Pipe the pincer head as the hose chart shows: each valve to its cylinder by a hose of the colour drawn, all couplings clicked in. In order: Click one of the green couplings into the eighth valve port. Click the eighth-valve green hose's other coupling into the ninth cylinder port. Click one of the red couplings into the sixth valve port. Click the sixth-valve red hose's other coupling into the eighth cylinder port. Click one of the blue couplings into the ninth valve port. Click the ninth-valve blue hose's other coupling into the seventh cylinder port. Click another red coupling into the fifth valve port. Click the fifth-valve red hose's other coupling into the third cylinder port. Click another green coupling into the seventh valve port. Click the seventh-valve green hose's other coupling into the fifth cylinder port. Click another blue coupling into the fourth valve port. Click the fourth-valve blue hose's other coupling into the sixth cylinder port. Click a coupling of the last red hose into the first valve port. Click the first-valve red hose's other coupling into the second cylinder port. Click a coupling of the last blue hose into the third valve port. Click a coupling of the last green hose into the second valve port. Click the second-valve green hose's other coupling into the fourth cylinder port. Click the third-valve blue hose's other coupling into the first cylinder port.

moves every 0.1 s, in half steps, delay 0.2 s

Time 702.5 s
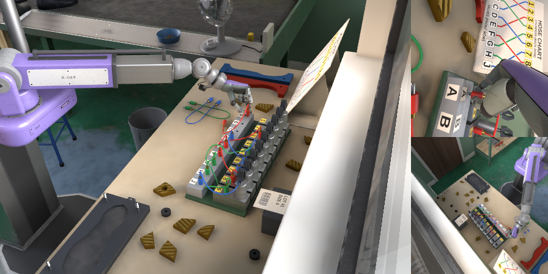C538 R525725577535571438587500549000t515538621i516562622m507533570r492529564l483530557e460684588

R499492496512500506500t500499500r500500499l501500500
R501484494519500512500i500499500r500500499l500500499
R500476492528500516500i500499500
R502474489533500517500i500499500
R500476492531498518500t501502499i500501500m499503516r499502514l500502514
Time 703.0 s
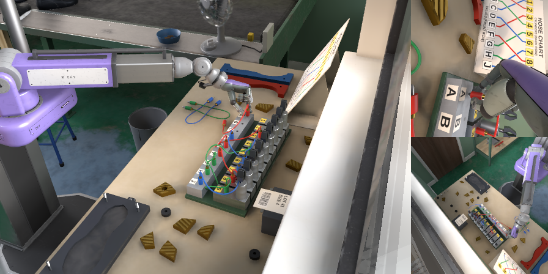C538 R525724577530578446587500549000t514536622i516563622m507533570r492529564l482530556e462679583

R500482492524498513500t502509497i501494499m499502514r499502511l500502512
R499488496514500507500t502514495i502487497m500501506r499501504l501501506
R499494496507500503500t501509497i501489498m501499496r500499496l501500496
Rt500505499i500496499r500499496l502500496
R498496498t499502500i500499500m500499496r500499496l501500497
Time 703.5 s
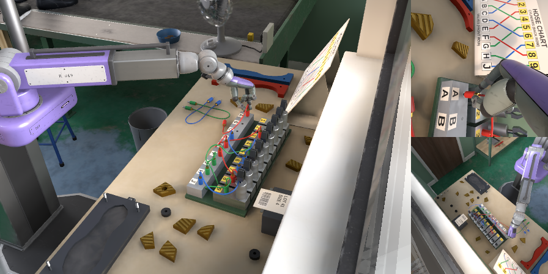C538 R525720576521590463587500549000t516541620i516560622m506535582r492530574l482531566e467672576

Rt500504500i500498500r500500497
Rt500507498i501496499m500499497r500500496
Rm500499496r500500496l501500499
Rt500508497i501493498m500499496l501500498
Rm500499496r500500496
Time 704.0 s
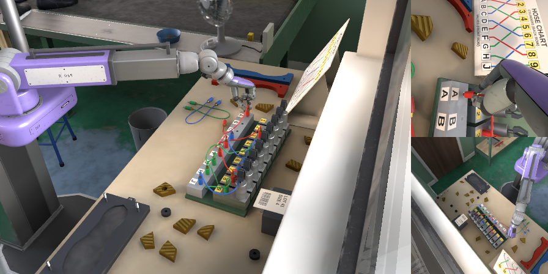C538 R525720576521591463587500549000t516541621i516560622m507533575r492529568l483531560e467672576

hold
Rr500500497l500500499
Ri501494499r500500497
R498498500
R497500503
R497506503
R496510501t501508497m500500499
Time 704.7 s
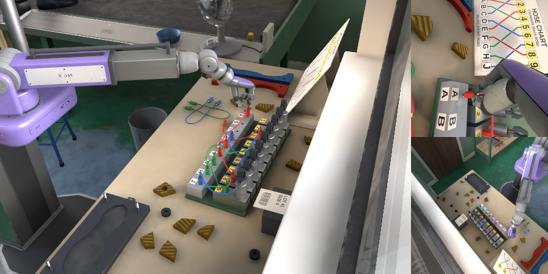C538 R525720576521591463587500549000t515542621i516560622m507533573r492529565l483531558e466672576

R495514497t502508498l501500501
R497518495m500500501r499500500l501500502
R497520495m500500503r499500501l501500503
R497522495m500500504r499501502l501500504
R497524495t502506498m500500504r500501502l501500504
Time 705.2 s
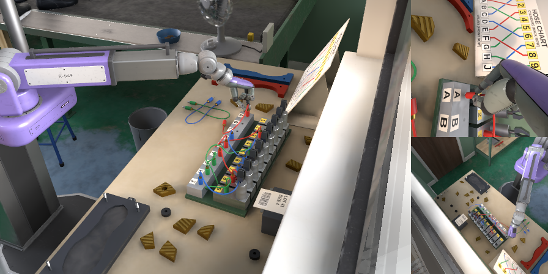C538 R524721577522590463587499549000t514542621i516560622m507533573r492529565l483531558e466674576

R499526494m500500504r500501502l500500504
R499520494m500501504r500500502
Rl500500503
Rm500501504
hold
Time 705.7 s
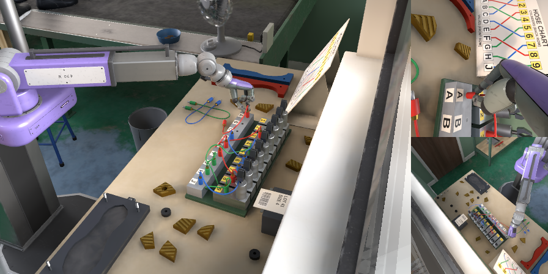C538 R524722577522590463587498549000t513542621i516560622m506534575r492530571l482531563e466675577

hold
Rt501503499i500497499m500500502
R500518492t500499500i500499500m500500499l500500499
R500516492i500501500l500500499
Rt500499500l501500500
R500512492t501499500i500501500m500500501l500500501
R500506492t501498500i500501500
R500480492t501493501i499504501r500500501
R499446494t502485501i499507500m500501503r500501503l500501502
R499416496m500500507l500501505
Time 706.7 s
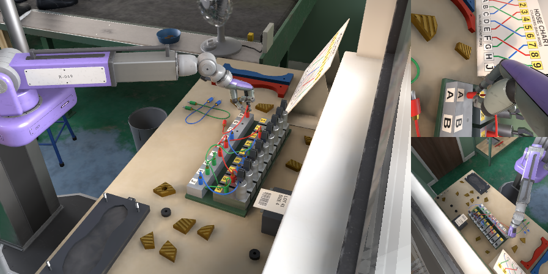C538 R524723577522590463587499549000t513541621i516564622m506534575r492530571l482530563e466674576

R498396498t501493500i500503500m500500507r499501505l500501506
R500382498i500499500m500501504r499501503l501501504
R500370498i500498500m500501503r499501503
R502362500i500498500m500501503l501501502
R500362500m500501503r500500501l500501502
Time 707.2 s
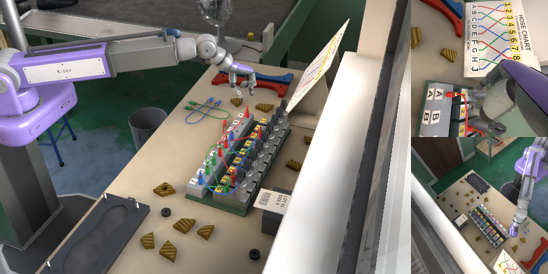C538 R524699576521591463587500549009t515528621i515569623m506535582r491531576l482532569e466652576

R502362500m500501503
R502364498
R502366498
R499374496504504501500
R490412492521512503500
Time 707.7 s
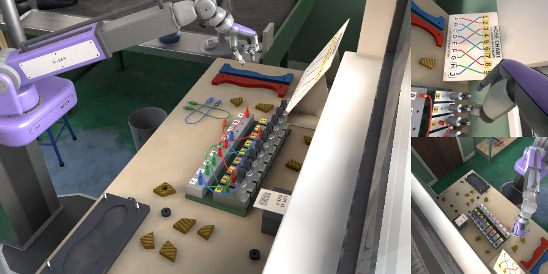C538 R525665576521591463587500549009t515528621i515567623m507536586r491532578l481532570e468623576

R481456488540522505500
R473484488551528507500
R468494487553528506500
R464500488553528506500
R464502486553528506500
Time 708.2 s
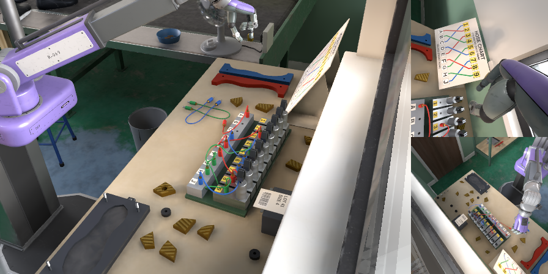C538 R522650575513598487594492534009t515528621i515567623m507536587r491532578l481532570e466612567

R462504486553528506500
R460504487553528506500
R460506487551528507500
R458508487551528507500
R456512487551528507500
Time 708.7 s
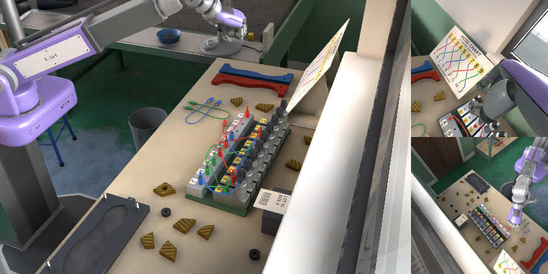C538 R512651574510595529599488505009t515528621i515567623m507536587r491532578l481532570e455618555

R451514491551528507500
R441520495548526505500
R434532499542522505500
R438568500525514502500
R451602503
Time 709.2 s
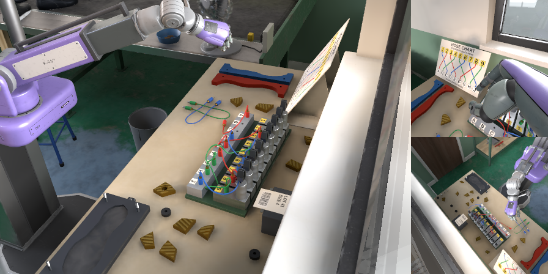C538 R499656573518573566597498476009t515528621i515567623m507536587r491532578l481532570e439630548

R467626501
R483630498
R495632495
R501634494
R505630493
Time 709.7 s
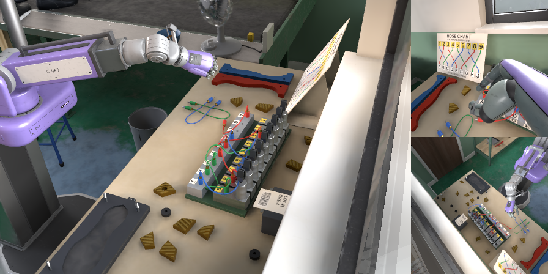C538 R492682574519570568596500474009t515528621i515567623m507536587r491532578l481532570e430656548

R505622493
R505610495
R505594495
R505574495
R503558495
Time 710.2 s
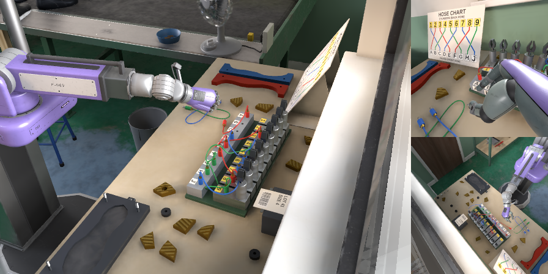C538 R494714573519570568597500474009t515528621i515567623m507536587r491532578l481532570e432681547

R503548495
R503544495
R502528498
hold
hold
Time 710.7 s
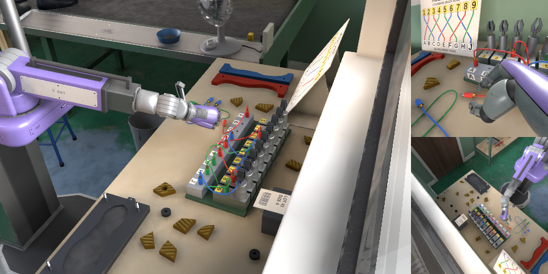C538 R495728572519571568597500474009t515528621i515567623m507536587r491532578l481532570e434691547

hold
R503504512499500494500t500494500i500506500
R510510524497500486500t500496500i500504500
R516516533497500488500t500493500i500506500
R515516531t501493500i500507500
R511520522t501490500i500510500
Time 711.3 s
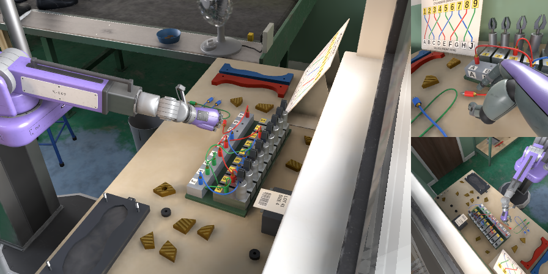C538 R497730575522571567596494474015t515524621i515571623m507536587r491532578l481532570e434694551

R505524513t500490500i500510500
R500528510
R498530509
R494520508
R485508507
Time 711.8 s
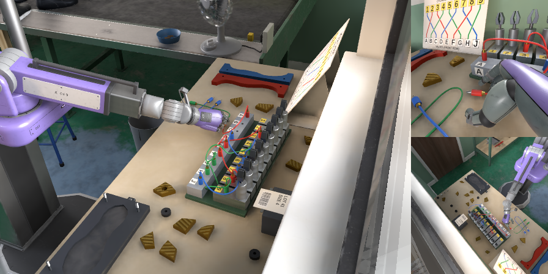C538 R499736580523571567596493474033t515512622i515583623m507536587r491532578l481532570e436700554

R477500509t499499501
R474498510
R474498510t498497501
R476500510t497497500
R485500507
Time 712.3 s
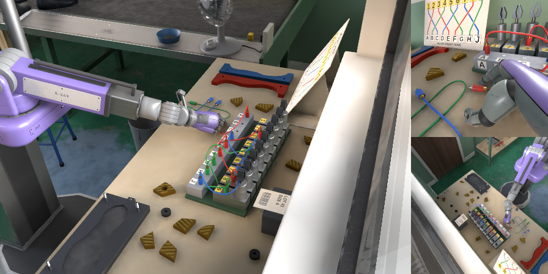C538 R494738583523571567596493474033t517512622i515584623m507536587r491532578l481532570e431700556

Rt496497500
Rt496496500
Rt496496500
hold
hold
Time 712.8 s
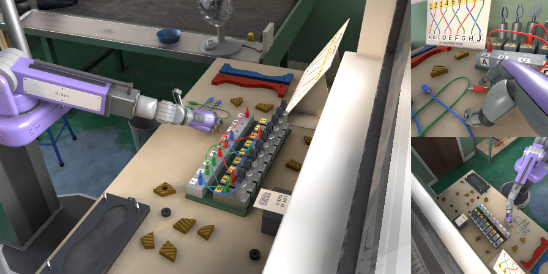C538 R493738584523571567596494474033t516512622i515584623m507536587r491532578l481532570e430700557

R502500498500496498500i500496500
R508500498500492498500t498502500i500495500
R512500497500488500500i500493500
R512500497500488500500t498506500i500494500
R511498495500488500500t498508500i500494500
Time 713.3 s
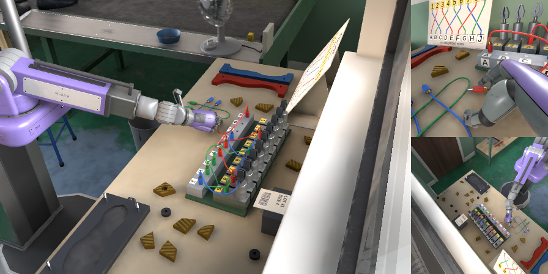C538 R494738584521571568597493477033t517511622i515580623m507536587r491532578l481532570e432701555

R511498495500488498500t498510500i500495500
R511498495500488498500t498509500
R511498495500488500500t498507500i499496500
R512498497500488500500t498506500
R512500497500490500500t499507500i500496500
